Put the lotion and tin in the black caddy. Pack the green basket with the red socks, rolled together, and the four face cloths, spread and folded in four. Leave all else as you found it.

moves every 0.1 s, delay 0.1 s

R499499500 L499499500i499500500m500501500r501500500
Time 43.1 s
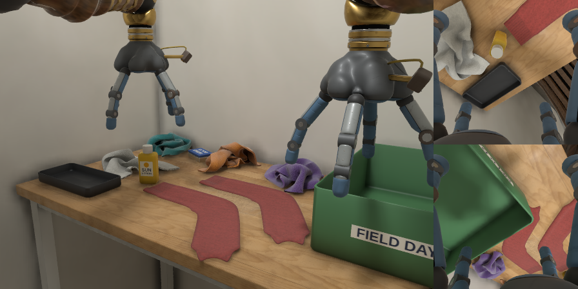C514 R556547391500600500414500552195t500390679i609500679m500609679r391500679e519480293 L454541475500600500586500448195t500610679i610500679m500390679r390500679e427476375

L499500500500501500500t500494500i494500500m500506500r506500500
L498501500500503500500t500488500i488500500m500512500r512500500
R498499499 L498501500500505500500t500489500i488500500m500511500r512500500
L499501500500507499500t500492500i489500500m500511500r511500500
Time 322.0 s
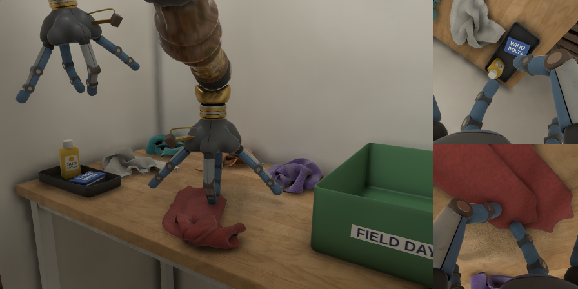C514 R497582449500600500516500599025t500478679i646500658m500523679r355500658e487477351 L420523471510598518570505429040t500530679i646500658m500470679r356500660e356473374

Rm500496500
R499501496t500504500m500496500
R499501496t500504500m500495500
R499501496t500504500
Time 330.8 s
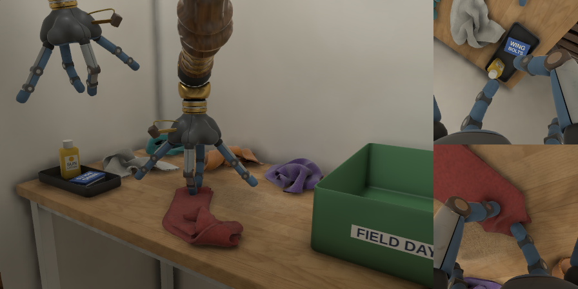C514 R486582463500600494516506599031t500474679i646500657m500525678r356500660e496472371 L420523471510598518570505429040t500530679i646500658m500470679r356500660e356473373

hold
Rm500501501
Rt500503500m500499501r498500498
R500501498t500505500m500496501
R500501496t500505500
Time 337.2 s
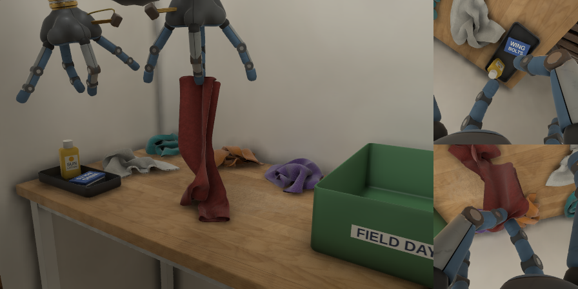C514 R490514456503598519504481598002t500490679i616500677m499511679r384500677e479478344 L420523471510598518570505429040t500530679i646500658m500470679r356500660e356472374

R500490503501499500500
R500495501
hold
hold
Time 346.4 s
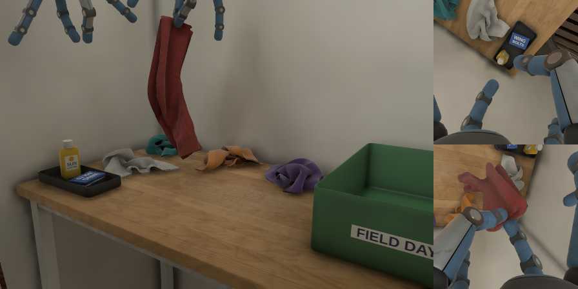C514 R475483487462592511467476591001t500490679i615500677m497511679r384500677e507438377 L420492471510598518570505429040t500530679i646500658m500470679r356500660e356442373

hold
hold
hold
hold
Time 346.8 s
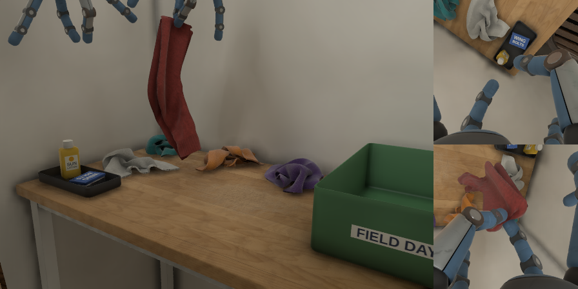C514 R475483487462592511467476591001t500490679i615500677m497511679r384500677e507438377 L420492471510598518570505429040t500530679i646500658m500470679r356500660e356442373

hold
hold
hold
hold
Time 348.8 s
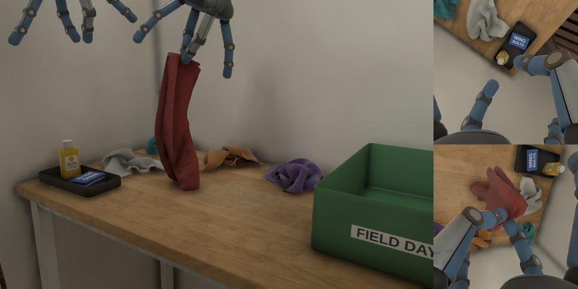C514 R481505469461592501466485593001t500490679i615500677m497511679r384500677e500443365 L420492471510598518570505429040t500530679i646500658m500470679r356500660e356442373

R505513484
R505513484499500499500m503467475
R505513484498500499500
R505513484
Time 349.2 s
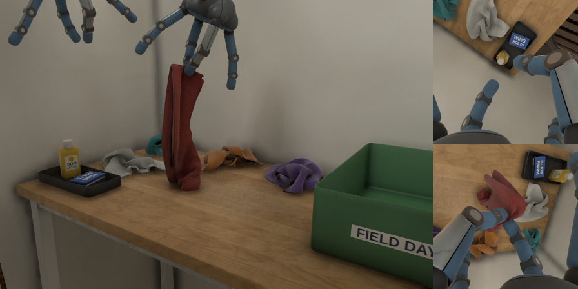C514 R483512462461592499466487593001t500490679i615500677m497511679r384500677e497445360 L420492471510598518570505429040t500530679i646500658m500470679r356500660e356442373

R504514484
R504514484498500500500
R504513484
R504513484499499499500
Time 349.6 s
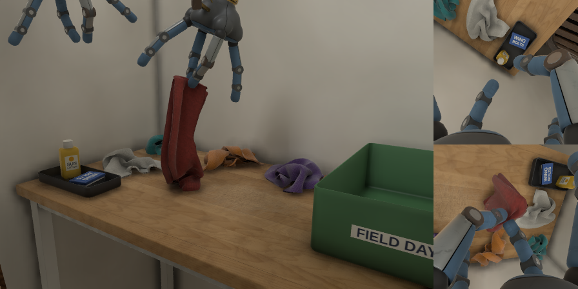C514 R485517456461592497466488593001t500490679i615500677m497511679r384500677e494446356 L420492471510598518570505429040t500530679i646500658m500470679r356500660e356443373

R505513484499499499500
R505513484498500500500
R505513484498500500500
R505513484
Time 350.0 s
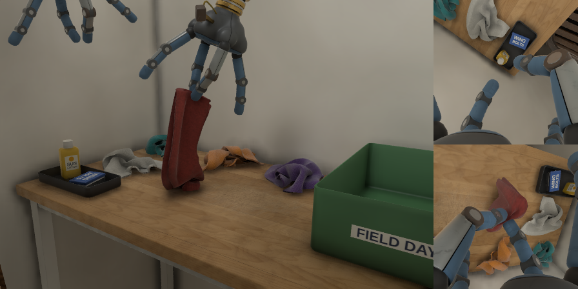C514 R488524449461592495465491593001t500490679i615500677m497511679r384500677e491447352 L420492471510598518570505429040t500530679i646500658m500470679r356500660e356443373

R504514484499499499500
R504513484498499499500
R504512485
R504511487499500500500
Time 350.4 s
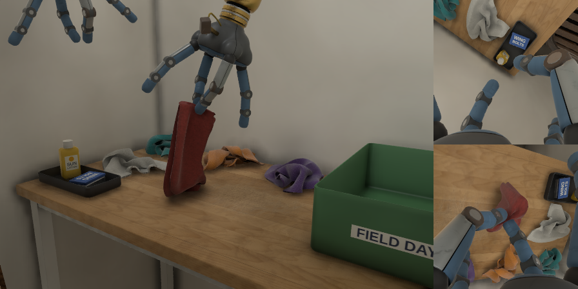C514 R490530443462592493464492593001t500490679i615500677m497511679r384500677e487447349 L420492471510598518570505429040t500530679i646500658m500470679r356500660e356443373

R503508490
R502505493499500499500
R501502495
R500500498
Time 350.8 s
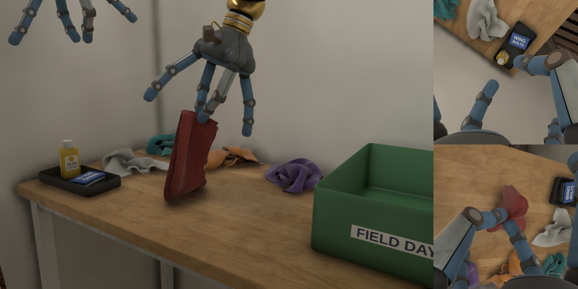C514 R491534438462592492464494593001t500490679i615500677m497510679r384500677e486448348 L420492471510598518570505429040t500530679i646500658m500470679r356500660e356443374

hold
hold
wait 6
R500502496500499500500
R501504494
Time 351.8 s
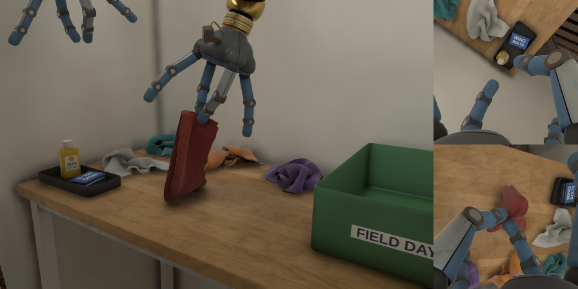C514 R491534438462592491464494593001t500490679i615500677m497510679r384500677e486448348 L420492471510598518570505429040t500530679i646500658m500470679r356500660e356443374

R502506491500499499500
R503508489501498498500
R503510487501497497500
R503510486500497497500
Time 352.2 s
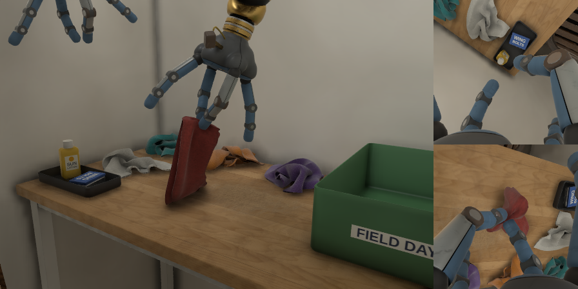C514 R492537435464593491462494592001t500490679i615500677m497510679r384500677e483448346 L420492471510598518570505429040t500530679i646500658m500470679r356500660e356443374

R503511486500498497500
R504511487501498497500
R504511486501497497500
R503511485500497497500
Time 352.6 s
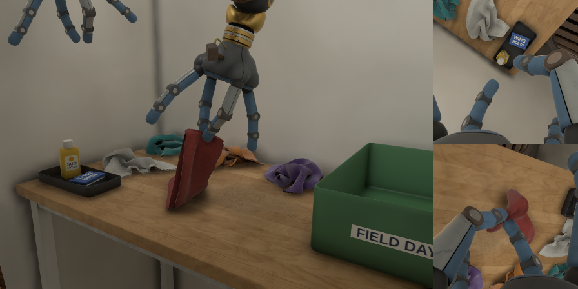C514 R494542429468594491458495591001t500490679i615500677m497510679r384500677e479448343 L420492471510598518570505429040t500530679i646500658m500470679r356500660e356443374

R503511486500497497500e496500493
R503511486500497497500
R503511486500497497500
R504511486500498497500
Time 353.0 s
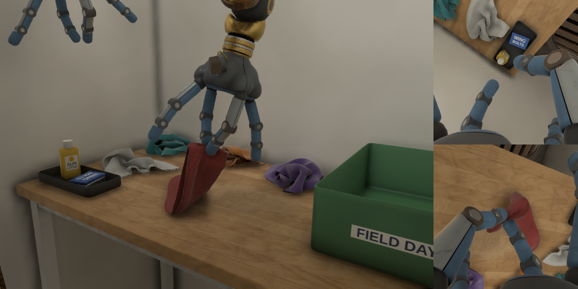C514 R496547423472595489454496589001t500490679i615500677m496510679r384500677e476448340 L420492471510598518570505429040t500530679i646500658m500470679r356500660e356443374

R503511486501498497500
R503511486501498497500
R503511486500497497500
R504511486500497497500
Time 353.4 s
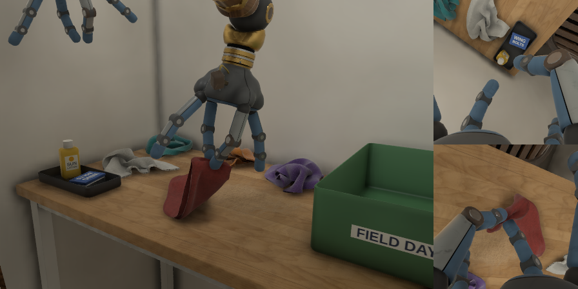C514 R498553417476597489451497587001t500490679i615500677m496510679r384500677e473448337 L420492471510598518570505429040t500530679i646500658m500470679r356500660e356443374

R503512486501497497500
R503512486501497496500
R503511487501497496500
R504511487502497496500
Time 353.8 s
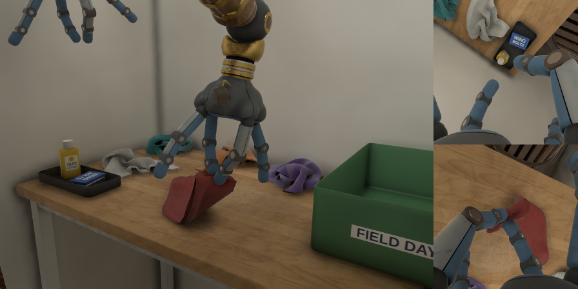C514 R499558412481598489446499584001t500490679i615500677m496510679r384500677e470447334 L420492471510598518570505429040t500530679i646500658m500470679r356500660e356443374

R504512487502496496500
R504512487503496495500
R504512487503496495500
R504513488503495495500
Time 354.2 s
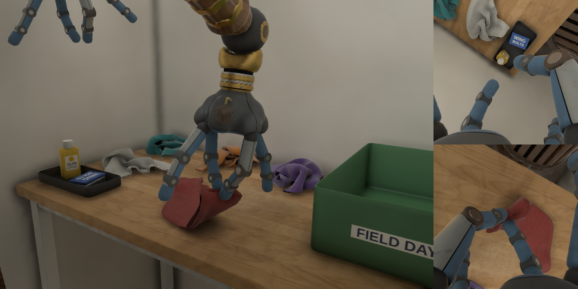C514 R502564406487599492442499581001t500490679i615500677m496510679r384500677e466447331 L420492471510598518570505429040t500530679i646500658m500470679r356500660e356443374

R504513488504495495500
R503513487504495495500
R503511489504496495500
R503510490503496496500
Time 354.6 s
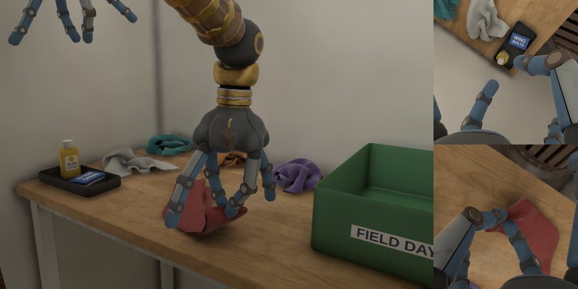C514 R504570401495600496435499576001t500490679i615500677m495510679r384500677e463446327 L420492471510598518570505429040t500530679i646500658m500470679r356500660e356443374

R502508492502497497500
R502505494502498497500
hold
hold
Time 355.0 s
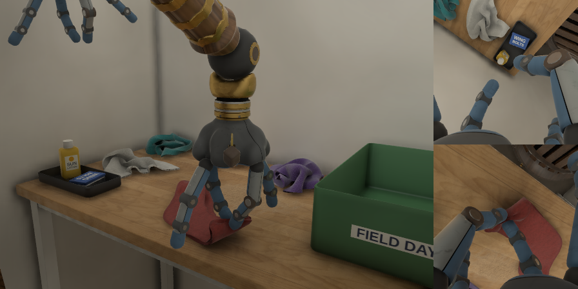C514 R505574398500600500432500573001t500490679i615500677m495510678r384500677e461445324 L420492471510598518570505429040t500530679i646500658m500470679r356500660e356443374

R500500499
hold
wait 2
Re502502497
Re501505496 Le500505500
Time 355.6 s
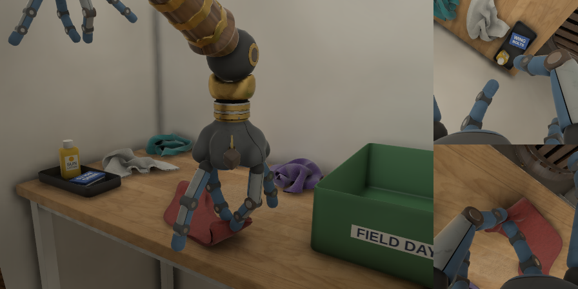C514 R505574398500600500432500573001t500490679i615500677m495510678r384500677e461445324 L420492471510598518570505429040t500530679i646500658m500470679r356500660e356443374

hold
hold
hold
hold
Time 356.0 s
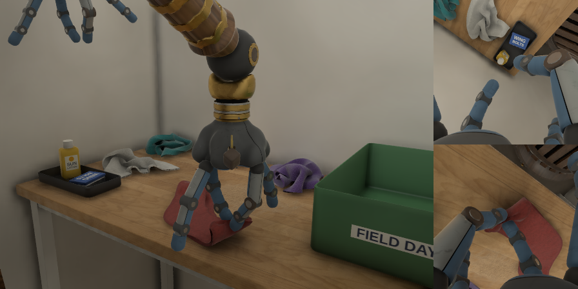C514 R505574398500600500432500573001t500490679i615500677m495510678r384500677e461446323 L420492471510598518570505429040t500530679i646500658m500470679r356500660e356444374

R499499500499500499500
R498499501498500498500
R497500502497499497500
R496500502496499496500
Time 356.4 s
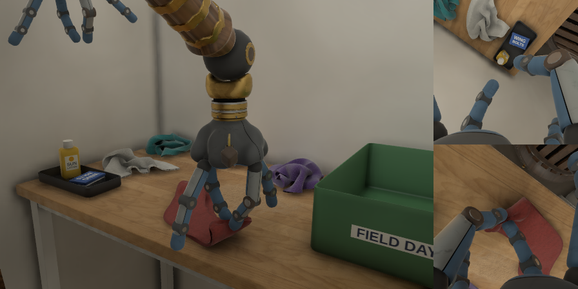C514 R505574398502600498432503573001t500490679i615500677m495510678r384500677e461447323 L420492471510598518570505429040t500530679i646500658m500470679r356500660e356444374

R497499503495499495500
R496499504495499495500
R496499503494500495500
R496499503494500495500
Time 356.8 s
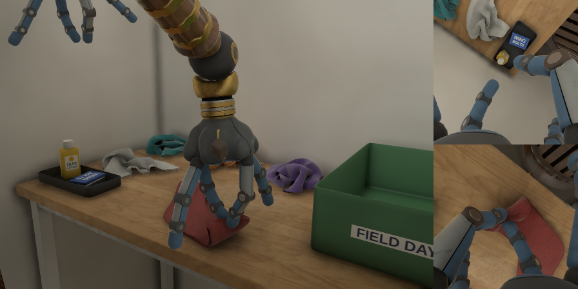C514 R503574400509599491431513572001t500489679i615500677m495510678r384500677e463447325 L420492471510598518570505429040t500530679i646500658m500470679r356500660e356444374

R496499503495499495500
R495499504495499495500
R495499503494499495500
R496499503494499495500
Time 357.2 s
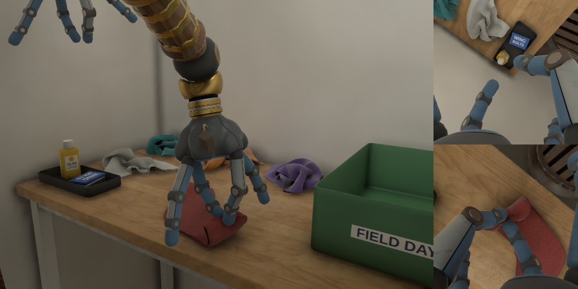C514 R502573401518597482432525569001t500489679i615500677m495510678r384500677e466448329 L420492471510598518570505429040t500530679i646500658m500470679r356500660e356444374

R496500503495500496500
R496500504495500495500
R495501504494500495500
R496501504495500495500
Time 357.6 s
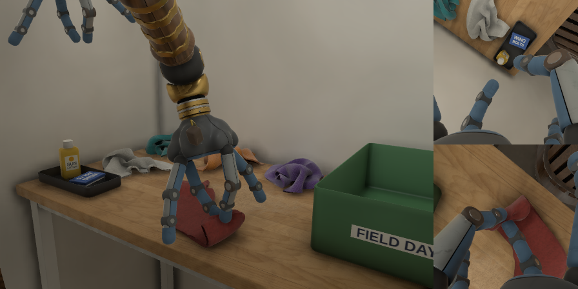C514 R500573403526593474434536566001t500489679i615500677m495509678r384500677e471449335 L420492471510598518570505429040t500530679i646500658m500470679r356500660e356444374

R496501504495500495500
R496501503494500496500
R496501503494500496500
R496501504495500495500m505469477
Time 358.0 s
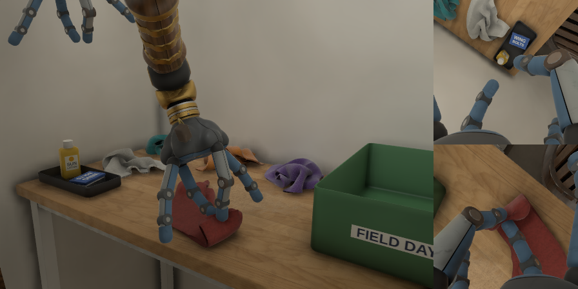C514 R499574405532589467437546563000t500489679i615500677m495509678r384500677e478449344 L420492471510598518570505429040t500530679i646500658m500470679r356500660e356444374

R495501504495500495500
R496501503494500496500
R496502503494500496500e512496534
R496502503495500496500e507494537
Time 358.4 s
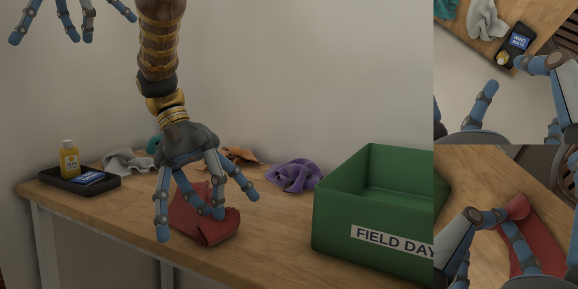C514 R497575406541582460442557558000t500489679i615500677m495509678r384500677e485447357 L420492471510598518570506429040t500530679i646500658m500470679r356500660e356444374

R496504502495500497500e501489541
R495504503495501497500e493485546
R496504504496501497500e485485544
R497503503497501499500e479484539
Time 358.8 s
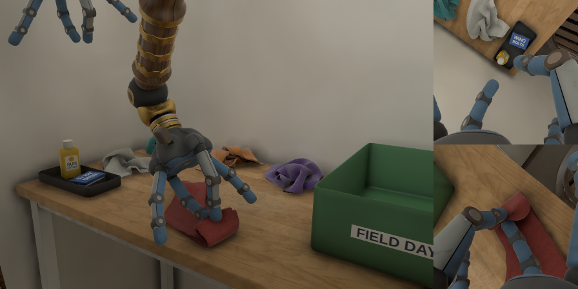C514 R496576408547575454447566553000t500489679i615500677m495508677r384500677e485443375 L420493471510598518570506429040t500530679i646500658m500470679r356500660e356444374

R497501502498501499500e472483534
R496499502e473486526
Re482491515
R499499499
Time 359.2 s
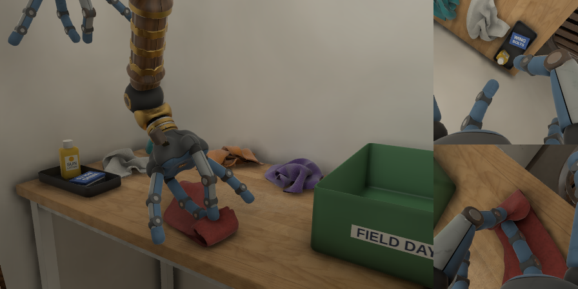C514 R495577409549573452449568552000t500489679i615500677m495508677r384500677e474437390 L420493472510598518570505429040t500530679i646500658m500470679r356500660e356444374

hold
R500500498500500500500
hold
R500499499
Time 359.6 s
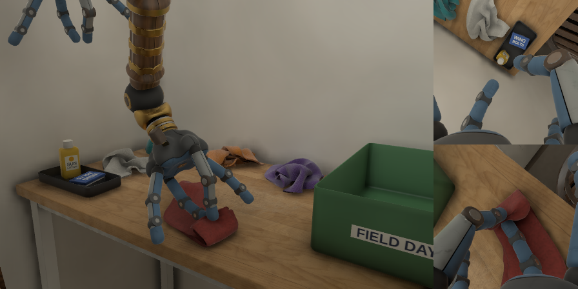C514 R495577409548573452448568552000t500489679i615500677m495508677r384500677e472435391 L420492471510598518570505429040t500530679i646500658m500470679r356500660e356444374

hold
hold
hold
Re503502499
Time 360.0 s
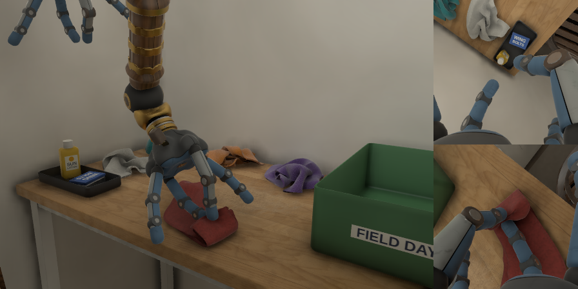C514 R495577409548573452448568552000t500489679i615500677m495508677r384500677e471435392 L420493472511598518570505429040t500530679i646500658m500470679r356500660e356444374

Re512506493 L501500498
Re518510488 L501501498
Re518511486 L500502498
Re516512487 L500504498
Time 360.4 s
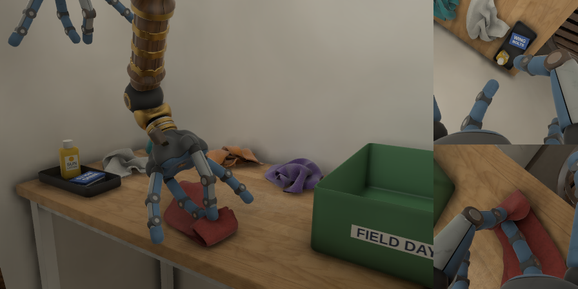C514 R495577409548573452449568552000t500489679i615500677m495508677r384500677e476438389 L420493471511598518570505429040t500530679i646500658m500470679r356500660e356445374

Re514512486 L500505499
Re513513486 L500506499e501507501
Re511514485 L500508499e501509500
Re510515485 L500509498e500510501
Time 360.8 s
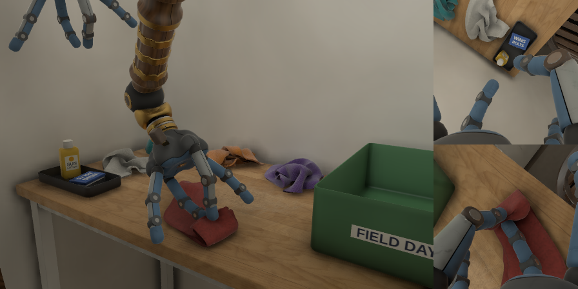C514 R495577409548573452448568552000t500489679i615500677m495508677r384500677e483444382 L420496471511598518570505429040t500530679i646500658m500470679r356500660e356448374

R501499498e509516485 L500509498e500511501
Re507516485 L501510498e501511501
R500499498e505517486 L501511499e501512501
Re504517486 L500512499e501513501
